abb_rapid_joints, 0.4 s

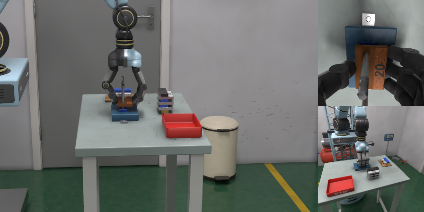R joints -27 22 -17 134 14 26 2, 504 100 63, 0 0 -100, 100 -6 0, 45, tips 0 -35 176, 30 32 178, 0 33 179, -30 33 178. Torso joints 499. Camera 361 -1657 533, 14 95 -27, 99 -14 1
MoveAbsJ [-27.5,21.8,-16.6,133.9,14.3,25.7,2.3], vmax, fine, tool0;
g_MoveTo 44.7;
Set_thumb [0.0,-35.2,176.1];
Set_index [30.3,32.4,178.2];
Set_middle [0.0,32.8,178.5];
Set_ring [-30.3,33.1,178.3];
Set_torso [499.4];

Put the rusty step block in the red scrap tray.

MoveAbsJ [-30.3,15.7,-19.6,132.7,9.8,32.7,6.4], vmax, fine, tool0;
g_MoveTo 30.1;
Set_thumb [0.0,-18.4,171.7];
Set_index [30.3,23.2,176.2];
Set_middle [0.0,23.6,176.8];
Set_ring [-30.3,23.0,176.2];
